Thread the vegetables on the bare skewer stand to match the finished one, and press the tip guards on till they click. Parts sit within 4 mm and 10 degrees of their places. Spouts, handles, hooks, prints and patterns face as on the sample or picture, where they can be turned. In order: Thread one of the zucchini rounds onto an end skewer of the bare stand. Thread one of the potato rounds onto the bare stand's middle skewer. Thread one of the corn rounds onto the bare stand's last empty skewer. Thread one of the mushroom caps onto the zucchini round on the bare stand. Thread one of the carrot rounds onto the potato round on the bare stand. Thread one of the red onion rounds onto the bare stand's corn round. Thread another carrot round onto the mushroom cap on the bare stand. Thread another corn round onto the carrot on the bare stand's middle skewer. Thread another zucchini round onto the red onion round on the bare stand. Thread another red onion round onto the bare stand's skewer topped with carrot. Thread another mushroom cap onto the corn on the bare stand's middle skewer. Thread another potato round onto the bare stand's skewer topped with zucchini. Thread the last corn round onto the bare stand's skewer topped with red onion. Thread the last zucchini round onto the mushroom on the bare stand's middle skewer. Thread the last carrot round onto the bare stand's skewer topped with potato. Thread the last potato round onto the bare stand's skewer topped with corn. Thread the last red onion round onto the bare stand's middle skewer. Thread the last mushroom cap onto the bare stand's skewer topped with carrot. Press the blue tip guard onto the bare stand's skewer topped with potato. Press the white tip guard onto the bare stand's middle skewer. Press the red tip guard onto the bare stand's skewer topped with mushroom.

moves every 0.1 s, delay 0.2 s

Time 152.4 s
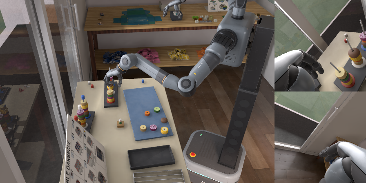C537 R563685727500600499412500547096t517487622i529606623m506607625r482607621e672651734 L464736578500600501596500471048t516485624i526421625m506421625r487460567e564704525

L540512463500492499500
L541512464500493499500
L542511465500493499500
L543511466500492500500
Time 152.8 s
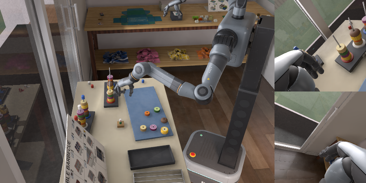C537 R563685728500600499412500547096t517487622i529606623m506607625r482607621e672651734 L481741561500600501598500483048t516486624i526421625m506421625r487460567e583706512

L543512467500492500500
L543514468500493499500
L544515469499493499500
L545516471499492499500e553493499
